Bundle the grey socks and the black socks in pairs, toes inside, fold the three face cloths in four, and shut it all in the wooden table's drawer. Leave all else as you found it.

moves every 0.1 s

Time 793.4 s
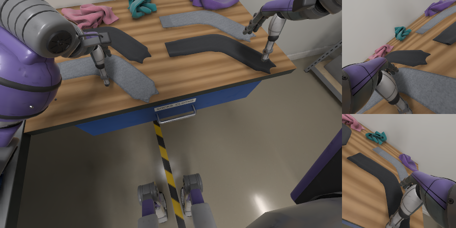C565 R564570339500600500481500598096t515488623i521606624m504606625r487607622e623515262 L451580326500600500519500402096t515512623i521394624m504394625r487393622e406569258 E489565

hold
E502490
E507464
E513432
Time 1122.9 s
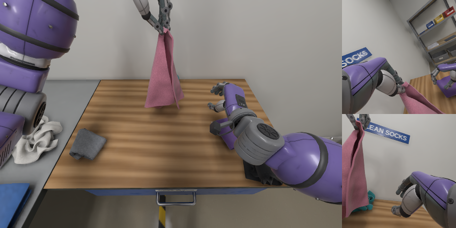C549 R541583337473570566530441575032t515523624i521570625m504570625r488571621e614572254 L500533352538591518418542460000t517463625i521449626m504451623r488453620e427550295 E500550

hold
hold
hold
hold
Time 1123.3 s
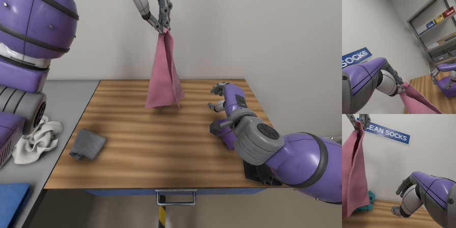C549 R541583337473570566530441575032t515523624i521570625m504570625r488571621e614572254 L500533352538591518418542460000t517463625i521449626m504451623r488453620e427550295 E500550

hold
hold
hold
hold
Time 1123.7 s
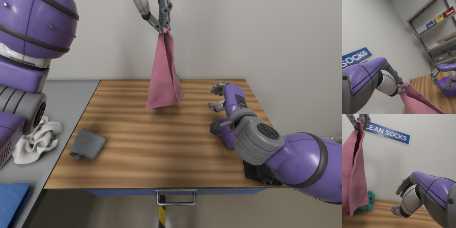C549 R541583337473570566530441575032t515523624i521570625m504570625r488571621e614572254 L500533352538591518418542460000t517463625i521449626m504451623r488453620e427550295 E500550

hold
hold
hold
hold
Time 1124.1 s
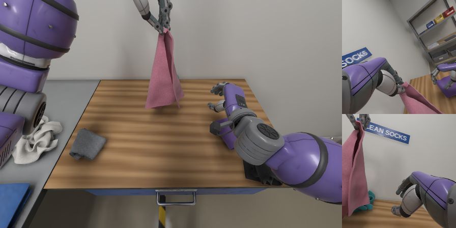C549 R541583337473570566530441575032t515523624i521570625m504570625r488571621e614572254 L500533352538591518418542460000t517463625i521449626m504451623r488453620e427550295 E500550

hold
hold
hold
hold
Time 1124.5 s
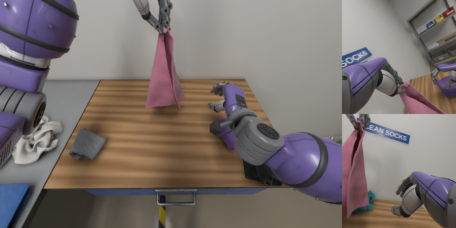C549 R541583337473570566530441575032t515523624i521570625m504570625r488571621e614572254 L500533352538591518418542460000t517463625i521449626m504451623r488453620e427550295 E500550

hold
hold
hold
hold
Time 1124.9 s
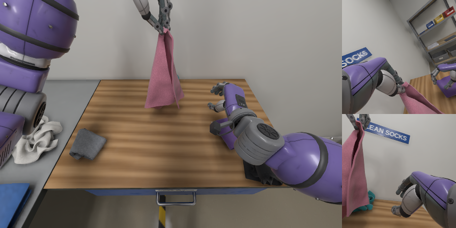C549 R541583337473570566530441575032t515523624i521570625m504570625r488571621e614572254 L500533352538591518418542460000t517463625i521449626m504451623r488453620e427550295 E500550

hold
hold
hold
hold
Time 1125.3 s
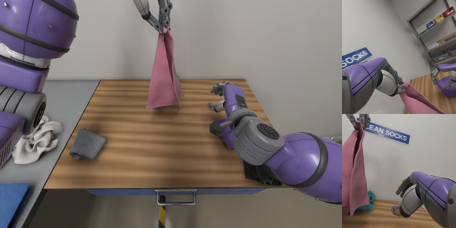C549 R541583337473570566530441575032t515523624i521570625m504570625r488571621e614572254 L500533352538591518418542460000t517463625i521449626m504451623r488453620e427550295 E500550

hold
hold
hold
hold
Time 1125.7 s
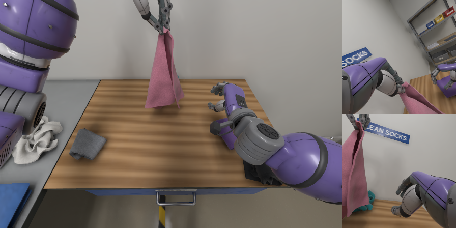C549 R541583337473570566530441575032t515523624i521570625m504570625r488571621e614572254 L500533352538591518418542460000t517463625i521449626m504451623r488453620e427550295 E500550

hold
hold
hold
hold
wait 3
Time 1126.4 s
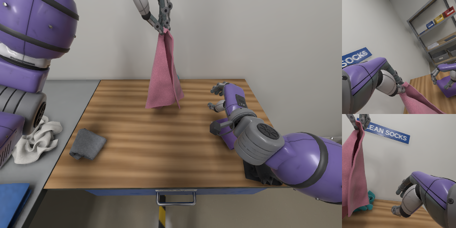C549 R541583337473570566530441575032t515523624i521570625m504570625r488571621e614572254 L500533352538591518418542460000t517463625i521449626m504451623r488453620e427550295 E500550

hold
hold
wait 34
R497500496501502502500m500499500r500499500
R494499492501504504500t500505499i500497499m500498499
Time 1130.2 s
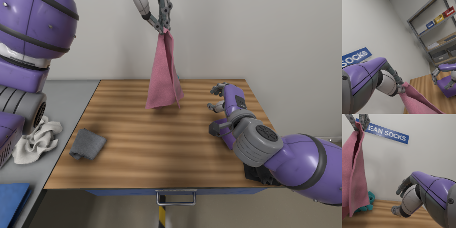C549 R540583336473569567533441574031t515523624i521570625m504570625r488570621e613573253 L500533352538591518418542460000t517463625i521449626m504451623r488453620e427550295 E500550

R490499488501506505500t500501500i500499500m500499500
R487499487501508506500
R485500486501510508500
R484500487502511509500
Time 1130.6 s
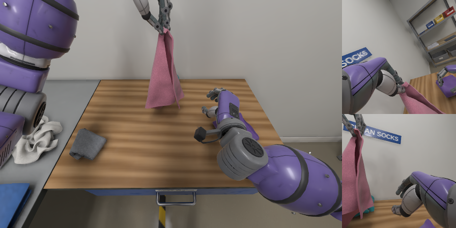C549 R535582331475565571548445568029t515525624i521569625m504569625r488570621e605582254 L500533352538591518418542460000t517463625i521449626m504451623r488453620e427550295 E500550

R484500488502512509500e467526504
R484499491502512509500
R484500494502511509500
R484501496501511509500
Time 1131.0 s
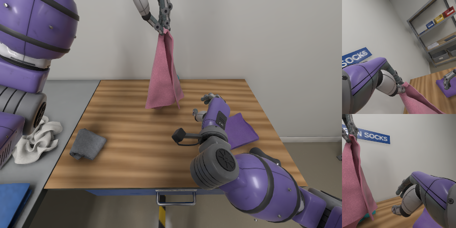C549 R528582327479560577567451556029t515525624i521569625m504569625r488570621e590593255 L500533352538591518418542460000t517463625i521449626m504451623r488453620e427551295 E500550

R483500496501512509500e458521499
R484500497502512509500e455521493
R484501499502511509500e455519489
R485501500502511509500e456515489
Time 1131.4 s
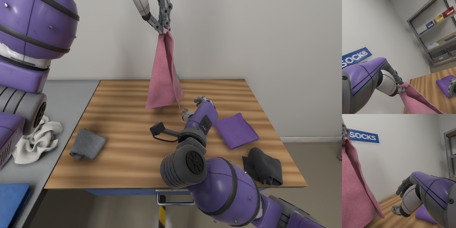C549 R521582326485556582581460542029t515525624i521569625m504569625r488570621e571602253 L500533352538591518418542460000t517463625i521449626m504451623r488453620e427551295 E500550

R485503503502510508500e462509494
R485507506502509508500
R486510509501508507500
R488512511501507506500
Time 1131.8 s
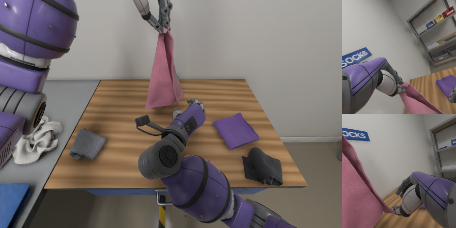C549 R515585329490553585590469530029t515525624i521569625m504569625r488570621e557605251 L500533352538591518418542460000t517463625i521449626m504451623r488453620e427551295 E500550

R491511510501506504500
R494508507501504503500
R497504504
hold
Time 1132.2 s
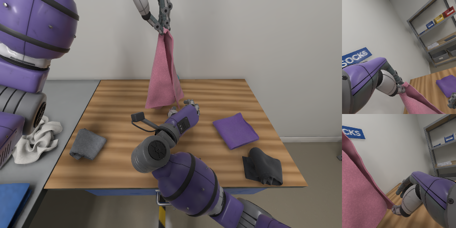C549 R513588332492551586593472525029t515525624i521569625m504569625r488570621e552605252 L500533352538591518418542460000t517463625i521449626m504451623r488453620e427551295 E500550

R500500500
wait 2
R500501502
R500502504
R500503506
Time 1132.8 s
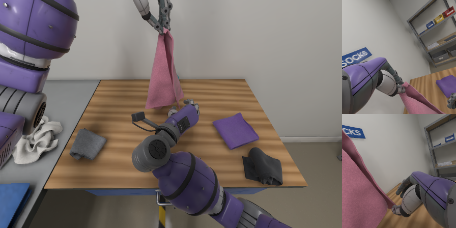C549 R513589333492551586593472525029t515525624i521569625m504569625r488570621e552605252 L500533352538591518418542460000t517463625i521449626m504451623r488453620e427551295 E500550

R500504508
R500505509
R500506510
R500506509
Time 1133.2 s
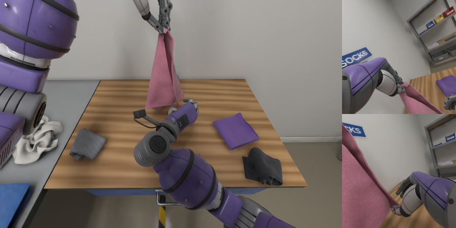C549 R513591337492551586593472525029t515525624i521569625m504569625r488570621e551604253 L500533352538591518418542460000t517463625i521449626m504451623r488453620e427551295 E500550

R500505508
R499504506e501498505
R499502504
R500501503
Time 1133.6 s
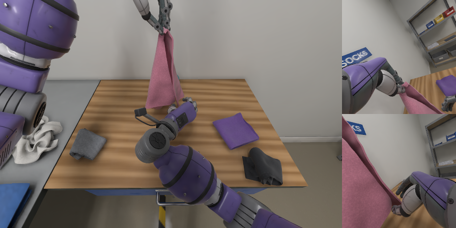C549 R512593340492551586593472525029t515525624i521569625m504569625r488570621e551604255 L500533352538591518418542460000t517463625i521449626m504451623r488453620e427551295 E500550

hold
hold
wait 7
Rt500502500i500497500m500497500r500498500
R499500499t500504500i500495500m500495500r500496500
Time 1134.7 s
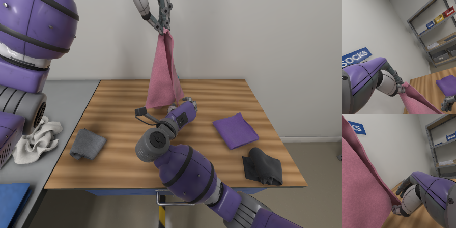C549 R512593340492551586593472525028t515525624i521569625m504569625r488569621e551604255 L500533352538591518418542460000t517463625i521449626m504451623r488453620e427551295 E500550

R498500499t500504500i500495500m500495500r500496500
Rt500504500i500495500m500495500r500496500
R499500500t500504500i500495500m500495500r500496500
R498500500t500504500i500495500m500495500r500496500
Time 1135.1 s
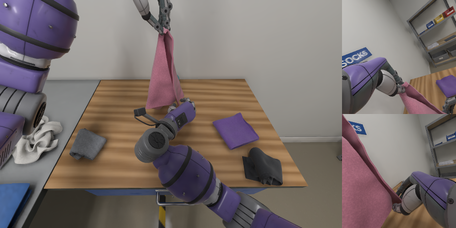C549 R512593340492551586593472525017t515530624i521562626m504562626r488564621e551604255 L500533352538591518418542460000t517463625i521449626m504451623r488453620e427551295 E500550

Rt500504500i500495500m500494500r500496500
R499500499t500504500i500495500m500494500r500496500
R498500499t500504500i500494500m500494500r500496500
Rt500504500i500494500m500494500r500496500
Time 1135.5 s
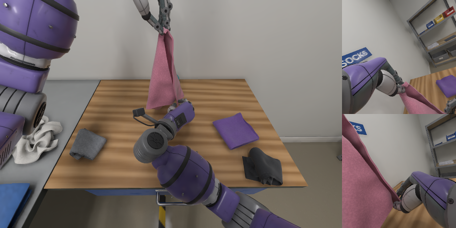C549 R511593339492551586593472525005t516535624i521556626m504554626r488559621e550604255 L500533352538591518418542460000t517463625i521449626m504451623r488453620e427551295 E500550

Rt499504500i500494499m500494499r500496500
R499500500t499504500i500494499m500494500r500496500
Rt500506500i500494499r500496500
Rt500507499r500496500
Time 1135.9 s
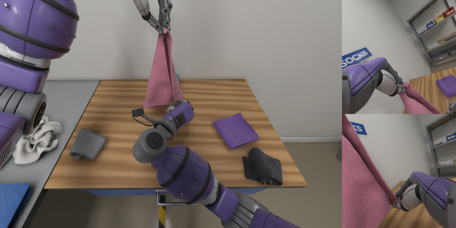C549 R511593339492551586593472525000t515536626i522551626m504549627r488554621e550604255 L500533352538591518418542460000t517463625i521449626m504451623r488453620e427551295 E500550

Rt500509497i499495498m500496498r500493500
Rt501517494i498490496m501493496
Rt502525490i498485494m501491495
Rt503526489i498484493
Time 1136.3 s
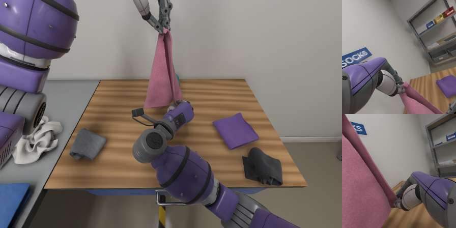C549 R511593339492551586593472525000t515537625i521551626m504549626r488547621e550604255 L500533352538591518418542460000t517463625i521449626m504451623r488453620e427551295 E500550

Rt503526490
Ri496486494
Ri493488495
hold
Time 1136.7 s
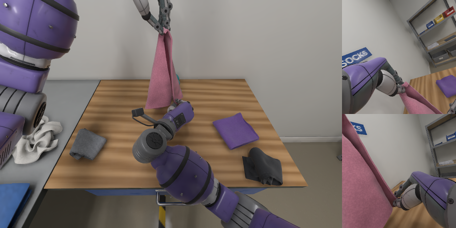C549 R511593339492551586593472525000t516538625i525549625m504547626r488547621e550604255 L500533352538591518418542460000t517463625i521449626m504451623r488453620e427551295 E500550

Ri494487494
Rt503524490i498485493
hold
R500500500i498484493
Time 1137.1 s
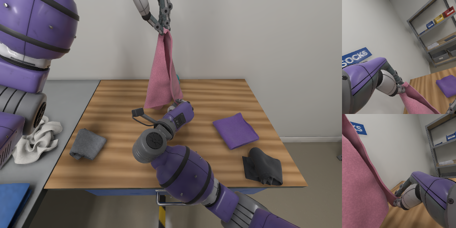C549 R511593339492551586593472525000t517539625i527550626m503547626r488547621e550604255 L500533352538591518418542460000t517463625i521449626m504451623r488453620e427551295 E500550

Ri493487494
Ri495485494
Ri499484493
hold
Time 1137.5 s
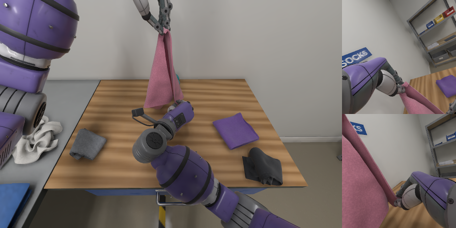C549 R511593339492551586593472525000t514540625i521551626m503547626r488547621e550603255 L500533352538591518418542460000t517463625i522449626m504451623r488453620e427551295 E500550

hold
hold
hold
hold
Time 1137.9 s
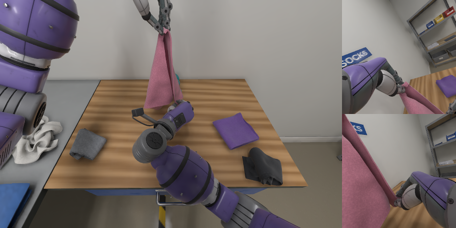C549 R511593339492551586593472525000t514540625i521551626m503547626r488547621e550603255 L500533352538591518418542460000t517463625i522449626m504451623r488453620e427551295 E500550

hold
hold
hold
R501499500499498499500 L498500499500501500500
R502498500498495497500 L495500498
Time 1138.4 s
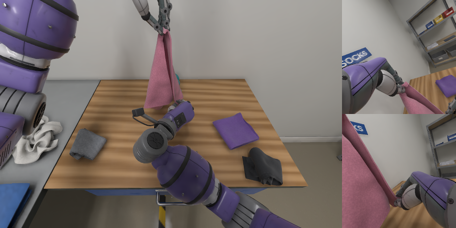C549 R511592339491552585592472527000t514540625i521551626m503547626r488547621e550604255 L500533352538591518418542461000t517463625i522449626m504451623r488453620e427551295 E500550

R504497500497493495500 L492500497500502501500
R505497500497491494500 L491500497500503502500
R506495501497488493500 L489499496500503502500
R507494501496487492500 L487499496499503502500
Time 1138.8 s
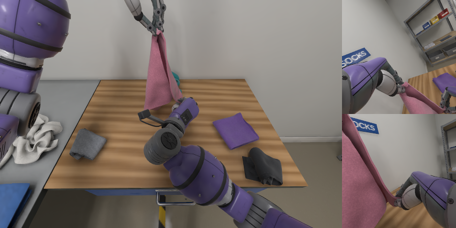C549 R513591339484557580583465542000t515540625i521552626m503547626r488547621e558603255 L495533350537592516416540464000t517463625i522449626m504451623r488453620e424550295 E500550

R507493501495487492500e527495506 L487499495499503502500
R507493502495487492500 L487500495500503502500
R507492502496487492500 L486501495500504501500
R507492502496487492500 L486502495499504502500
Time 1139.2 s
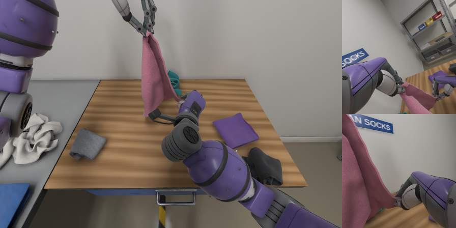C549 R515588340476565572569459560000t515540625i521552626m503547626r488547621e569601258 L489533348535592514413538468000t517463625i521449626m504451623r488453620e421550293 E500550

R507491502496487492500 L486502494499503502500
R508490502496487492500 L485503494499503502500
R508489502496487492500e527485510 L485504494500504502500
R508489503496486492500 L486505494500504502500
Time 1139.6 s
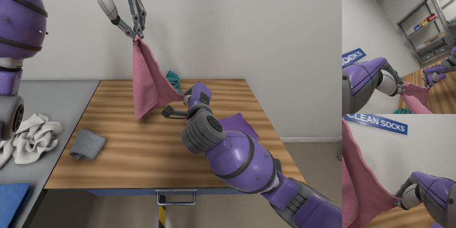C549 R519584341471572563550455574000t515540625i521552626m503547626r488547621e580596261 L483535345533594512410535473000t517463625i521449626m504451623r488453620e418550291 E500550

R507489503495487492500 L486506494499503502500
R506488503496487492500 L487506494499503502500
R506486503496487492500 L487506494499503502500
R507486503496487492500 L487507493499504502500
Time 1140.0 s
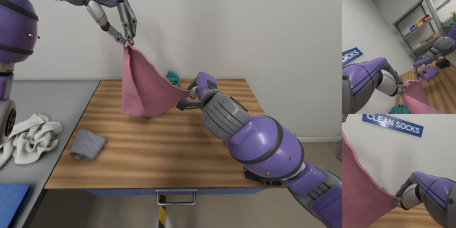C549 R521579341469580552528456585000t515540625i521552626m503547626r488547621e589588266 L477538342531595509408532476000t517463625i521449626m504451623r488453620e415551289 E500550

R506485503496487492500 L488508493499504502500
R505485503495487492500 L488509494500503502500
R503485503495487492500 L489509494500503502500
R502485503496487492500e513475514 L490509494499504502500
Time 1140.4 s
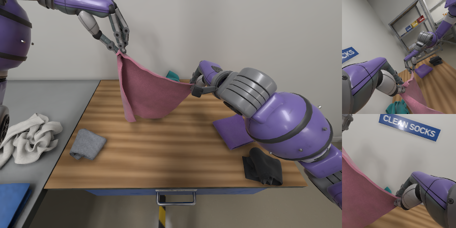C549 R523572342471587540505459591000t515540625i521552626m503547626r488547621e596579271 L472542339529595507406530481000t517463625i521449626m504451623r488453620e412553286 E500550

R501485503496487492500 L491509494499504502500
R500485503495487492500 L491509494499503502500
R500484503495487492500 L492509494499503502500
R499484502496486492500 L492509494500504502500
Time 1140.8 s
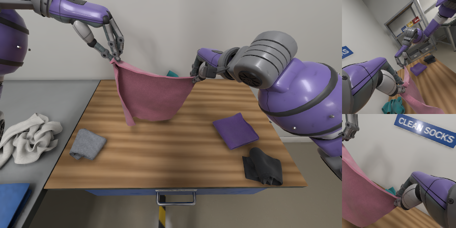C549 R523566343475592529482466593000t515540625i521552626m503547626r488547621e599568278 L468546336527596505405527486000t517463625i521449626m504452623r488453620e410554284 E500550

R499485502496487493500 L493509495500504502500
R500485502496487492500 L494508495499503502500
R499486501496487492500 L495507495499503502500
R498486501495487492500 L495507495499504502500
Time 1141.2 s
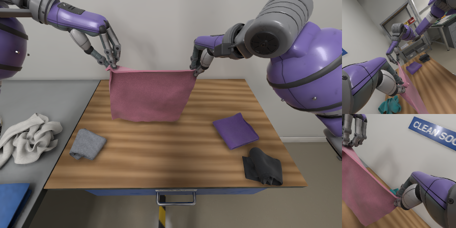C549 R523560343482597518460476589000t515540625i521552626m503547626r488547621e599560283 L465549334524597503403524491000t517463625i521449626m504452623r488453620e409555282 E500550

R496487501495487492500 L495507495500504502500
R496488501496487492500 L496507496500503502500
R496489501496488493500 L497506496499503502500
R495490501497489494500 L497505496499503501500
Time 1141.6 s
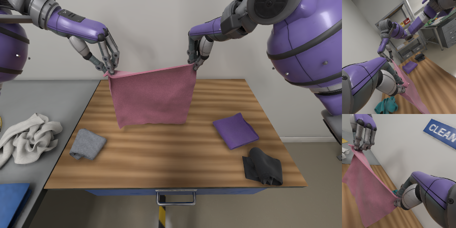C549 R522555343490599510442486581000t515540625i521552626m503547626r488547621e595553289 L464552332522598501403522495000t517463625i521449626m504452623r488453620e408556282 E500550

R496492501498492495500 L498504498500502501500
R497495500498494496500 L499502499
R499498500 L499501499500501501500
R500499500
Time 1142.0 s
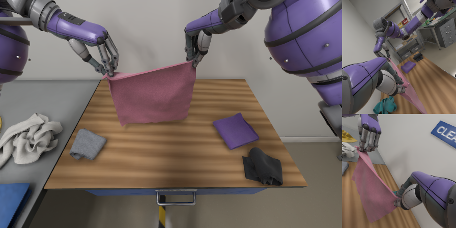C549 R521553343494600507436491576000t515540625i521552626m503547626r488547621e593550292 L463553331521598501402521497000t517463625i521449626m504452623r488453620e408556281 E500550

L500500500
hold
hold
hold
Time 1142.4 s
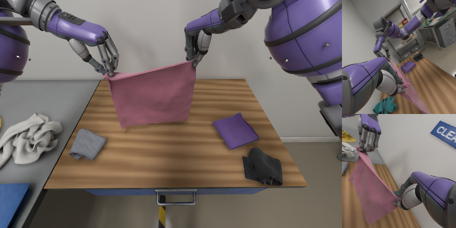C549 R521553343494600507436491576000t515540625i521552626m503547626r488547621e593550292 L463553332521598501402521497000t517463625i521449626m504452623r488453620e408556281 E500550

hold
hold
hold
hold
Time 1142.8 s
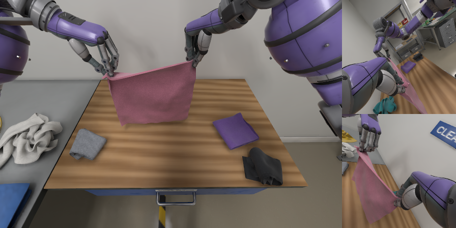C549 R521553343494600507436491576000t515540625i521552626m503547626r488547621e593550292 L463553332521598501402521497000t517463625i521449626m504452623r488453620e408556281 E500550

hold
hold
hold
hold
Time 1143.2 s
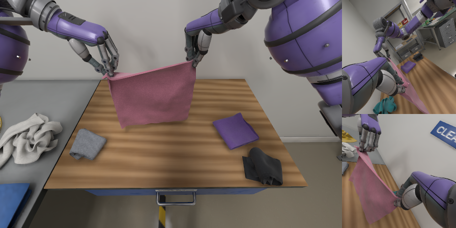C549 R521553343494600507436491576000t515540625i521552626m503547626r488547621e593550292 L463553332521598501402521497000t517463625i521449626m504452623r488453620e408556281 E500550

hold
hold
hold
hold
